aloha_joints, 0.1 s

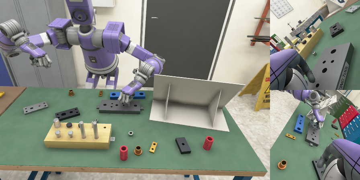R joints 110 44 -48 106 106 -91 -21, 458 -101 197, 0 0 -100, 9 100 0, 26, tips 16 18 107, 16 75 108, 6 43 75, -10 40 66. L joints 12 61 28 119 86 -60 -25, 449 340 28, 22 -11 -97, -79 56 -24, 6, tips 17 -31 106, 18 -62 108, 6 -43 74, -10 -41 63. Torso joints 353. Base. Camera 1212 513 632, -83 -13 -55, -18 98 3
[0.218, 1.058, 0.485, 2.072, 1.498, -1.041, -0.434, 0.07, 0.017, -0.031, 0.106, 0.018, -0.062, 0.108, 0.006, -0.043, 0.074, -0.010, -0.041, 0.063, 1.927, 0.765, -0.842, 1.843, 1.851, -1.582, -0.369, 0.27, 0.016, 0.018, 0.107, 0.016, 0.075, 0.108, 0.006, 0.043, 0.075, -0.010, 0.040, 0.066, 0.353, 0.000, 0.000, 0.000]

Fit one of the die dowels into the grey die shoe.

[0.223, 1.054, 0.447, 2.041, 1.509, -1.039, -0.447, 0.07, 0.017, -0.031, 0.107, 0.018, -0.064, 0.108, 0.006, -0.043, 0.074, -0.010, -0.039, 0.070, 1.931, 0.758, -0.845, 1.835, 1.848, -1.584, -0.369, 0.27, 0.016, 0.018, 0.107, 0.016, 0.075, 0.108, 0.006, 0.044, 0.075, -0.010, 0.040, 0.066, 0.352, 0.000, 0.000, 0.000]
